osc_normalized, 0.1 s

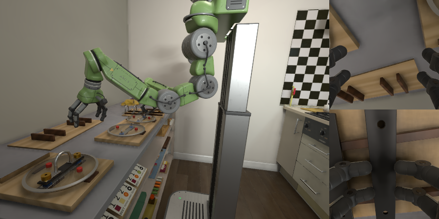R 471 -364 20, 0 0 -100, -100 0 0, 24, tips 19 -21 130, 18 19 131, -18 20 130, -18 -20 131. L 518 336 151, 32 -13 -94, 39 92 0, 96, tips 18 56 146, 18 -56 146, -18 -55 147, -18 56 147. Base. Camera 71 898 344, 20 -96 -22, -98 -21 3

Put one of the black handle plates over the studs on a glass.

[0.000, 0.003, 0.036, 0.000, 0.000, 0.000, 0.85, 0.000, 0.000, 0.000, 0.000, 0.000, 0.000, 0.000, 0.000, 0.000, 0.000, 0.000, 0.000, 0.000, 0.000, 0.000, 0.000, 0.000, 0.000, -0.52, 0.000, 0.000, 0.000, 0.000, 0.000, 0.000, 0.000, 0.000, 0.000, 0.000, 0.000, 0.000, 0.000, 0.000, 0.000]
